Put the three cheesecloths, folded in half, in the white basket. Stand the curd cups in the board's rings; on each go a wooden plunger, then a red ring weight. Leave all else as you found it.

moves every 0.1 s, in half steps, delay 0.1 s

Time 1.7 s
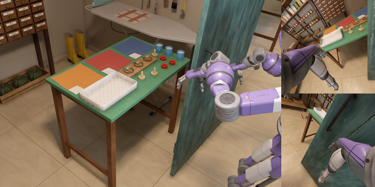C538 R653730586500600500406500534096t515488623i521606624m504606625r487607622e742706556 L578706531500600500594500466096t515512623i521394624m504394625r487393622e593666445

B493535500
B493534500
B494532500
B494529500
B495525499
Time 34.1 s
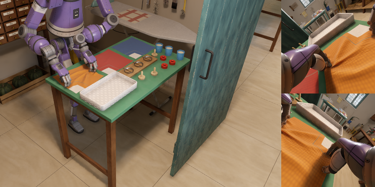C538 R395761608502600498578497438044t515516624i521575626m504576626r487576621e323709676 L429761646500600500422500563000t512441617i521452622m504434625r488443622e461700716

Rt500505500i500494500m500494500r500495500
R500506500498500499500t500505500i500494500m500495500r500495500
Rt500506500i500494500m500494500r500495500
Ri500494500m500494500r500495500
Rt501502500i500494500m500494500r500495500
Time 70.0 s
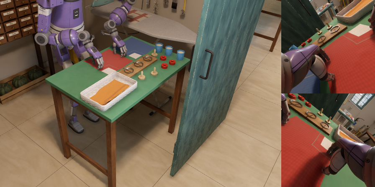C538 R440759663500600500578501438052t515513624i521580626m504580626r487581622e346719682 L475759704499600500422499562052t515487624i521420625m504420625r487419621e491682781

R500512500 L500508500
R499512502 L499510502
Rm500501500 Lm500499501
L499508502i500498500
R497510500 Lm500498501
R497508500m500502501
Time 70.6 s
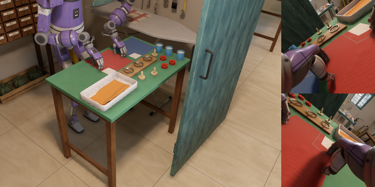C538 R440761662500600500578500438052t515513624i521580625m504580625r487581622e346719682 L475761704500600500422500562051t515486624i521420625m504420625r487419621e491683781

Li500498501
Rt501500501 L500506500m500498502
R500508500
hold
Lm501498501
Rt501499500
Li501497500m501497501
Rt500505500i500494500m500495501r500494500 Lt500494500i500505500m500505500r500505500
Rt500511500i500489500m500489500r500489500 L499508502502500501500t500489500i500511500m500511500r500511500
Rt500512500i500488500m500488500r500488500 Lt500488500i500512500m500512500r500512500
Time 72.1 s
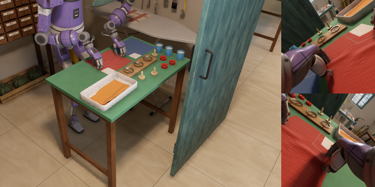C538 R440761663499600501578501438030t515523624i521564624m504573625r487566622e346719682 L476761704500600499422501562028t515472624i521430626m504429625r487435622e490683781

Rt503522489i499486495m500488497r500496500 Lt504473486i499519493m501513497r500503500
R500502500t502515493r500495500 Lt503481490r500503500
R500506500t503513494i500486495m500496500r500495500 Lt502483492i500515495r500504500
Rt502510496i501487496m500498501r500495500 L499508502t502487494i500513496m500502500r500504500
R498508499t502506499i501490498m500500502r500495500 Lt501492498i500511498m499501501r500504500
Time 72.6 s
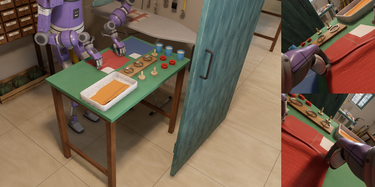C538 R440761663500600500578500438000t515549617i520555622m504556621r487560622e346719682 L475761704500600499422501562000t516455619i520442623m505443622r487440622e490683781

R499510502t501500501i500494499m500501502 L499510502t500498500i500507499m499499502r500503500
Rt501498502i499496500r500496499 Lt500501501i500505499r500503500
Rt500497502i499498500m500501501 Lt499502501i500504499r500503500
Rt500496502i500499501m500501501r500498500 Lt499504502i500502500m500499501
Rt500496502i500500501 Lt499504502
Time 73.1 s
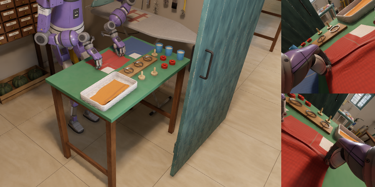C538 R440761662501600500578499438000t515544621i521553623m504557623r487555622e346719682 L476761704500600499422501562000t516457621i521443624m504443624r487444622e490683781

Rt500495502i500501501m500502501r500499500 Lt499504502i500500501m500498501
Rt500495502 Lt500504501i500499501
Ri501502501r500499500 Lr500501500
Rt500494502m500501501 Lt500504501
hold
Ri500503501 Lm500498501
R498510503 L495510504
R498506503 L495504504t500504501
R498502503t500494502 L496502505
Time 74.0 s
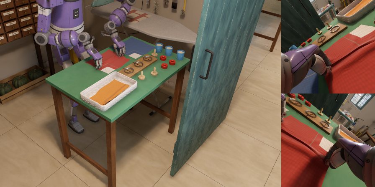C538 R441761662500600500578500438000t515541622i521552624m504557624r487552622e346719682 L476761704500600499422501562004t516462623i520444625m504442624r487447622e490683781

R498500503m500501501 L498498503
R498498503r500499500
L500498500
Lt500504501i500494501m500497501r500491500
Rt500493501i500508500m500504500r500511500
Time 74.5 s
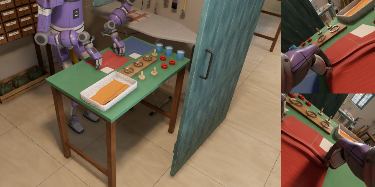C538 R440760662500600500578500438005t515537624i521555625m504558625r487552622e346719682 L475760704500600499422500562008t516465624i521443625m504441625r487447622e490683781

R500502500t500493501 Li500495500m500497500r500492500
Rt500492500
R500500500t500494500 L500500500
Lr500499500
Rt500497501
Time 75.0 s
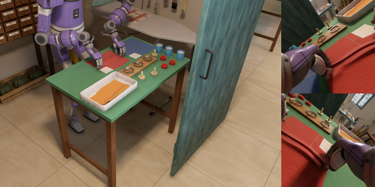C538 R440760662500600500578501438018t515529624i521562625m504562625r487563622e346719682 L475760704500600499422500562016t515469625i521437625m504438625r487438622e490683781

Rt500500501
hold
Rt500502500m500498500r500497500 Lt500497500i500502500m500502500r500502500
Rt500507499i500497500m500495500r500494500 Lt500494500i500505500m500505500r500505500
Lr500505500
Rt500506500i500497501m500495500r500494500 Lt499495500i500505500m500505500r500505500
Rt500504500i500496500m500495500r500494500 Lt499495500i500505500m500505500r500505500
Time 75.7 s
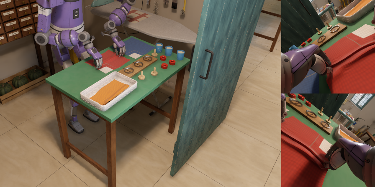C538 R440760662500600500578501438013t515532624i521561625m504559625r487559622e346719682 L475760704500600499422500562010t516465625i521440625m504441625r487440622e490683781

Rt500503500i500496500m500495500r500494500 Lt500495500i500505500m500505500r500505500
Rt500504500i500494500m500495500r500494500 Lt500495500i500505500m500505500r500505500
Rt500504500m500495500r500494500 L500502500t500494500i500506500m500505500r500505500
R500502500t500504500i500495500m500495500 L500504500t500493499i500507499m500506500r500506500
Rt500505500i500494499m500495500 Lt500495499m500504499
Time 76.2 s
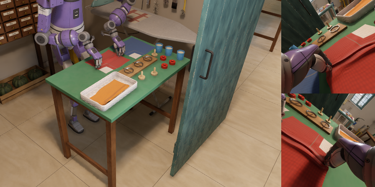C538 R440760662500600500578501438000t515539624i521554626m504551625r487549622e346719682 L476760704500600499422500562000t515461626i521446626m504447626r487448622e490683781

R500504500t500505500i500494499 L499506502t502481493i499512495m501506496
Rt500506500i500494499 L499506502t504464484i498520491m501511494
Ri500496499 L499502502t506453474i497527486m501514492
Rt502516493i499490496m501495497
Rt504533485i497480491m501491495
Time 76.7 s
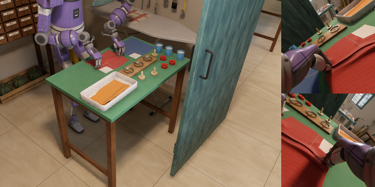C538 R440760662500600500578500438000t515542626i522551626m504547626r487547622e346719682 L475760704500600499422500562000t514459626i521446627m504449626r487453622e490683781

R500502500t506545474i496473485m501487492
Rt506543476i496473486 L500504500
hold
Rt506538477m501489493 L499502502
hold
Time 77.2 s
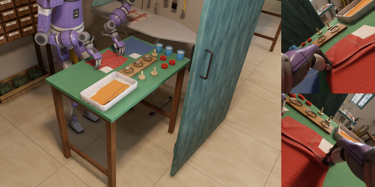C538 R440761662500600500578501438000t514548624i522551626m505545625r487547622e346719682 L476760704500600499422500562000t515459626i522447627m508449626r487453622e490683781

hold
hold
hold
hold
hold
hold
hold
hold
hold
hold
hold
hold
L500504500
hold
L499502502
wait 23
R500496500 L500498500
R500492500 L500494500
R500488500 L500488500
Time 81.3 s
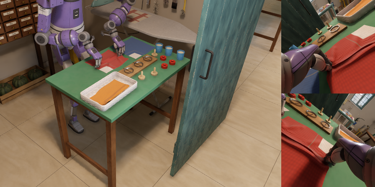C538 R440760662500600500578501438000t514548624i522550626m504545625r487547622e346719682 L475760704500600500422500562000t515459626i522447627m508449626r487453622e490683781

R500484500 L500484500
R500482500 L500484500
R500482500t501495501i499500500m500505501r500504500 L500484500
R500486500t500494500i500501500m499506501 L500484500
R500486500498500499500 L500486500501500498500
